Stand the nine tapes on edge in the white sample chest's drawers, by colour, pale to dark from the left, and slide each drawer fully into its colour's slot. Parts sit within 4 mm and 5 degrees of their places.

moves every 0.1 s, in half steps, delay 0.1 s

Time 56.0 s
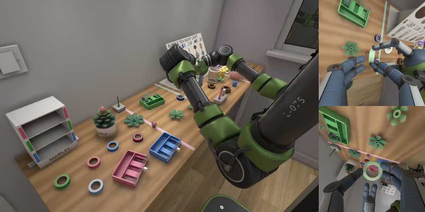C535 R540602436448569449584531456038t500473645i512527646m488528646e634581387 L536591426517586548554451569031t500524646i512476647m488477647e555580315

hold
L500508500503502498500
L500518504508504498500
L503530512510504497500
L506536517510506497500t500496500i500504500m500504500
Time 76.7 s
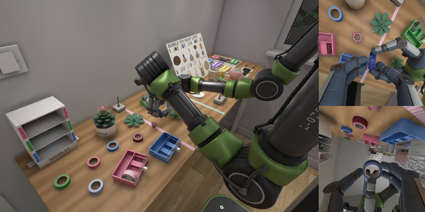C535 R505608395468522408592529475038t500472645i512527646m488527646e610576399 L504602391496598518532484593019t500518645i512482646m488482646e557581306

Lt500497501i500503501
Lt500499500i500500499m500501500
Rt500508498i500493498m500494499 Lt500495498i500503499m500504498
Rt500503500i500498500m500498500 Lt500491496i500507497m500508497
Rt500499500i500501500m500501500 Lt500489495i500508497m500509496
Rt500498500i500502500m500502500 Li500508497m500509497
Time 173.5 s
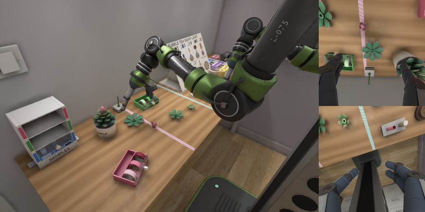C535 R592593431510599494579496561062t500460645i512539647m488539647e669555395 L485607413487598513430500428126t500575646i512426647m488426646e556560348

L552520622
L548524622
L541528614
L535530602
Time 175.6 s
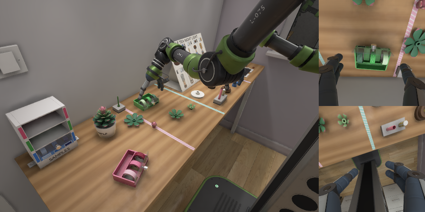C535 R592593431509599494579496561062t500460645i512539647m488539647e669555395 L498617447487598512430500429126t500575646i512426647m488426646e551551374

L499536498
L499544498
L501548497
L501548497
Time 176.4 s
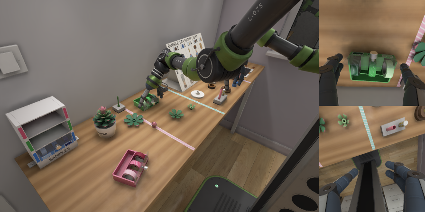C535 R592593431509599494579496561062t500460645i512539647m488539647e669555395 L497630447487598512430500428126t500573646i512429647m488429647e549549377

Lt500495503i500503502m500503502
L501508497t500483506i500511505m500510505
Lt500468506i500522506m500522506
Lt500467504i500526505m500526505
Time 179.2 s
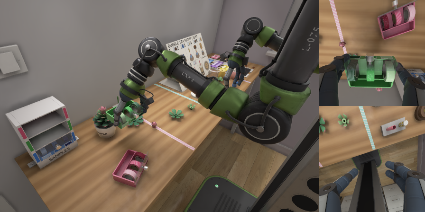C535 R592593430509599494579496561062t500460645i512539647m488539647e669555395 L479600373488598513430501429108t500562648i512441650m488434648e568563332

L423508401498498501500
L420512407i500517502m500534503
L412518413
L407520421
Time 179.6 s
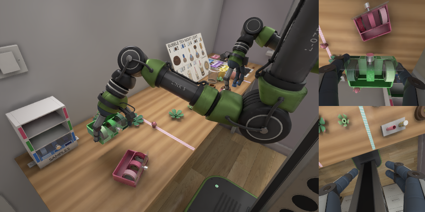C535 R592593430509599494579496561062t500460645i512539647m488539647e669555395 L466602357488598513430501428108t500562648i512441650m488434648e563562334

L401524431
L396526443501498502500
L394526460
L399524477
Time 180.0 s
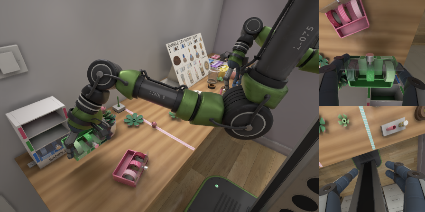C535 R592593430509599494579496561062t500460645i512539647m488539647e669555395 L449606345488598513431501428108t500562648i512441650m488434648e550561335

L417518495499500503500
L440510507
L467502511
hold
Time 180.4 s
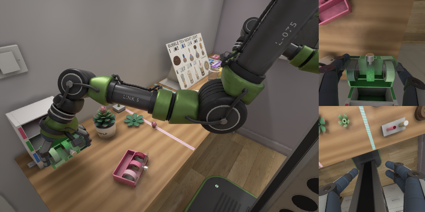C535 R591593430510599494579496561062t500460645i512539647m488539647e669555395 L436610344487598513431500428108t500562648i512441650m488434648e540558336

Lm500535503
hold
hold
hold
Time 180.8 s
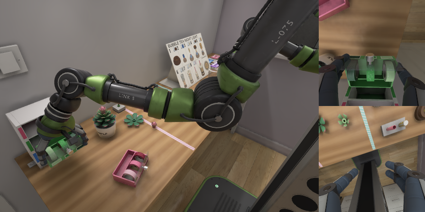C535 R592593430510599494579496561062t500460645i512539647m488539647e669555395 L434610345487598512431500428108t500562648i512441650m488434648e539558337

hold
hold
L503496501
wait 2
L494496506498500496500
L486496512496502493500
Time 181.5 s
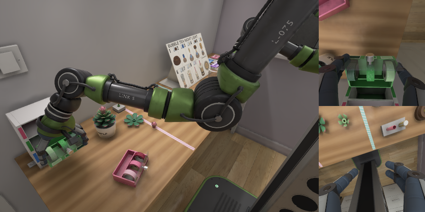C535 R592593430510599494579496561062t500460645i512539647m488539647e669555395 L434610345487598512431500428108t500562648i512441650m488434648e539558337

L478496519493502492500i500516502m500536503
L476496520
L476496522
L476496522499500498500
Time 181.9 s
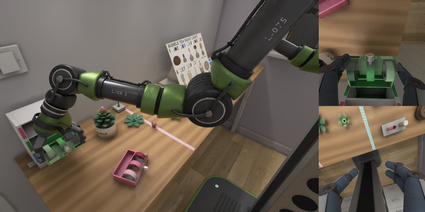C535 R591593430510599494579496561062t500460645i512539647m488539647e669555395 L430610348491599509430500428108t500562648i512441650m488434648e532555339

L474496523
L472498524
L468498529
L466498530
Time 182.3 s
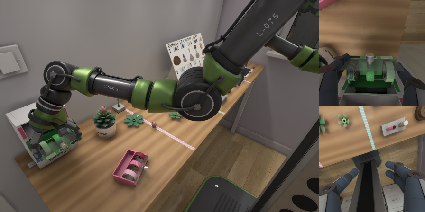C535 R592593430510599494579496561062t500460645i512539647m488539647e669555395 L425610352492599509430501428108t500562648i512441650m488434648e526552341

L468498529
L472498524
L481498519
L485496515m500537503
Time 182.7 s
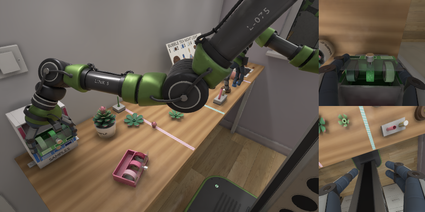C535 R591593430510599494579496561062t500460645i512539647m488539647e669555395 L420610356492599509430501428108t500562648i512441650m488434648e521549343

hold
hold
hold
hold
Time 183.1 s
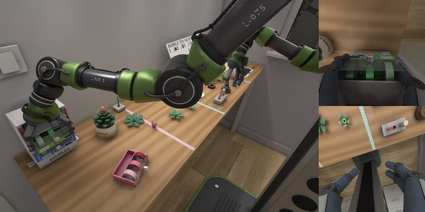C535 R591593430510599494579496561062t500460645i512539647m488539647e669555395 L418610358492599509430501428108t500562648i512441650m488434648e518547344

L503498501t500485502i500508501m500519503
L503498501501500502500t500501500i500500501m500500501
Lt500501500i500498500m500498500
L502496499t500502500i500497500m500497500
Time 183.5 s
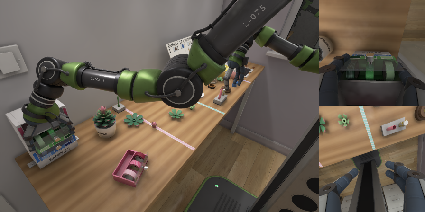C535 R591593430510599494579496561062t500460645i512539647m488539647e669555395 L418610358492599509430501428111t500564648i512440650m488432648e519548344

L504484498500500500500t500502501i500496500
L507470496t500502501
L517458489
L526460477t500502500i500498500
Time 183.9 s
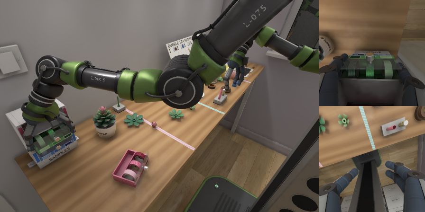C535 R592593430510599494579496561062t500460645i512539647m488539647e669555395 L418608357491599509430501428117t500567649i512436650m488430648e520548344

L538474461501498502500t500505498i500495498m500498499
L542494448501496502500t500505498i500494498
L523512437503492505500t500504498m500498499
L496522438504490507500t500503498i500495498m500498499
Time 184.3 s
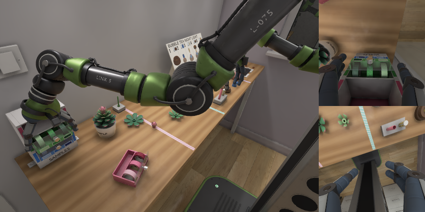C535 R592593430510599494579496561062t500460645i512539647m488539647e669555395 L423604352491599510431500428123t500570647i512432649m488429647e525552341

L468522454506490506500t500503499
L454516475505490504500i500497499m500498500
L453506498502494504500i500498499m500499500
L462502514t500501500
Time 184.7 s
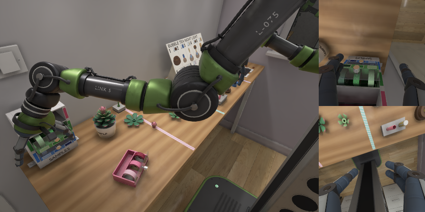C535 R592593430510599494579496561062t500460645i512539647m488539647e669555395 L420608344487598512435500424126t500574646i512428647m488427647e524551338

L473498521
L477496521i500499500
L483496518
L484496513
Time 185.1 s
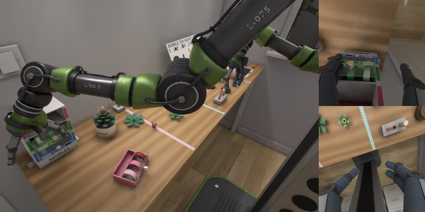C535 R592593430510599494579496561062t500460645i512539647m488539647e669555395 L413608347486598511436500423126t500575646i512426647m488426647e517547340

L488498511
L490498510
hold
hold
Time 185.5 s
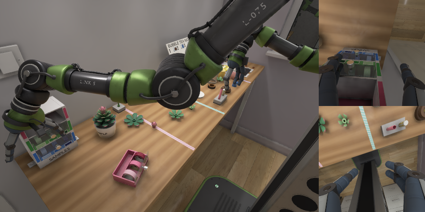C535 R591593430510599494579496561062t500460645i512539647m488539647e669555395 L411608348486598511436500423126t500575646i512426647m488426647e515546341

hold
hold
hold
hold
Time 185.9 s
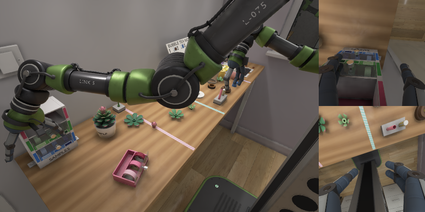C535 R592593430510599494579496561062t500460645i512539647m488539647e669555395 L411608349486598511435500424126t500575646i512426647m488426647e515545341

hold
L512496493
L527496483
L555498468
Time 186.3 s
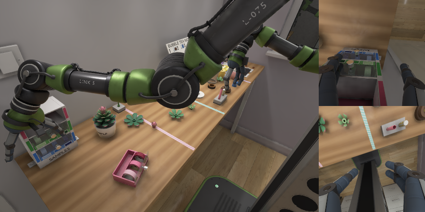C535 R592593430510599494579496561062t500460645i512539647m488539647e669555395 L411608349486598512435500424126t500575646i512426647m488426647e515546341

L583500460
L610502463500494500500
L627502474500492500500
L637504487500486500500
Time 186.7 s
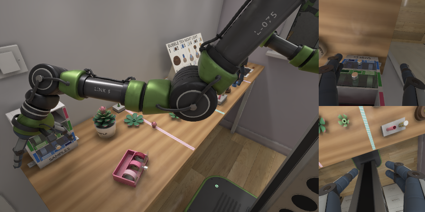C535 R591593430510599494579496561062t500460645i512539647m488539647e669555395 L422608343486598511436500423126t500575646i512426647m488426647e527553338

L640506497500484500500
L640506502500482500500
L639508504501482497500
L640508506501482497500
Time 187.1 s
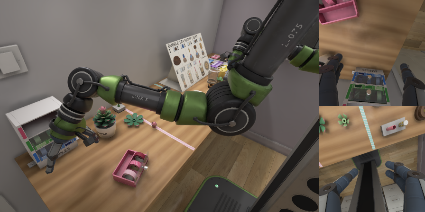C535 R592593430510599494579496561062t500460645i512539647m488539647e669555395 L445609342484598510443499418126t500575646i512426647m488426647e549560336

L639510509501480497500
L638514512500480500500
L636516512500480500500
L630520514499478498500
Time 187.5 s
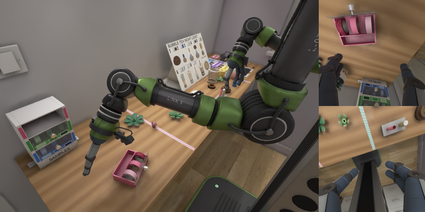C535 R592593430510599494579496561062t500460645i512539647m488539647e669555395 L468611343484598509453500412126t500575646i512426647m488426647e569563332

L616522512499478498500
L587524510501482497500
L560524506502488499500
L531518503502492499500
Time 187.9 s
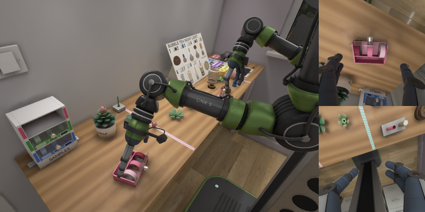C535 R592593430509599494579496561062t500460645i512539647m488539647e669555395 L489615345483598506465500406126t500575646i512426647m488426647e585561325

L514510501
hold
hold
hold
